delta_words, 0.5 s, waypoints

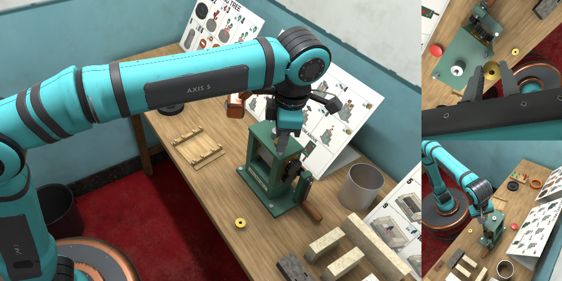R 159 539 497, 0 100 0, -11 0 -99, 26. Camera 800, 0 73 68, 100 0 0

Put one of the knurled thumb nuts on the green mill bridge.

R left 2 down 16 away 10 ccw 2 close 26
